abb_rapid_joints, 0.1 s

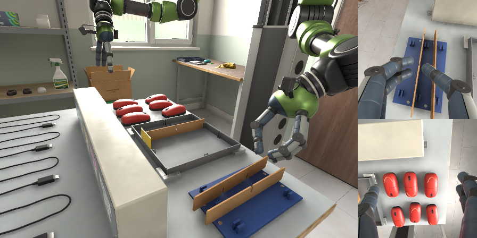R joints 6 25 70 41 -94 84, 638 -205 203, 10 0 -99, 3 -100 0, 126, tips 0 -75 146, 12 74 147, -12 74 147. L joints 44 -9 91 51 -83 28, 460 404 123, 64 15 -75, 11 -99 -10, 14, tips 0 16 146, 12 -15 146, -12 -15 146. Torso joints 795. Camera 792 585 333, -49 -77 -41, -85 52 4
T_ROB_R: MoveAbsJ [6.0,25.0,70.2,40.5,-94.3,83.8], vmax, fine, tool0;
T_ROB_R: g_MoveTo 126.1;
T_ROB_R: Set_thumb [0.0,-74.8,145.6];
T_ROB_R: Set_index [11.5,73.6,146.7];
T_ROB_R: Set_middle [-11.5,73.6,146.7];
T_ROB_L: MoveAbsJ [44.3,-8.6,91.2,50.9,-82.8,28.1], vmax, fine, tool0;
T_ROB_L: g_MoveTo 13.6;
T_ROB_L: Set_thumb [0.0,16.0,145.7];
T_ROB_L: Set_index [11.5,-14.5,146.4];
T_ROB_L: Set_middle [-11.5,-14.9,146.2];
Set_torso [794.6];

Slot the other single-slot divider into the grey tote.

T_ROB_L: MoveAbsJ [44.5,-8.2,90.1,51.3,-82.8,27.6], vmax, fine, tool0;
T_ROB_L: g_MoveTo 13.3;
T_ROB_L: Set_thumb [0.0,15.0,145.7];
T_ROB_L: Set_index [11.5,-14.6,146.3];
T_ROB_L: Set_middle [-11.5,-13.9,146.1];
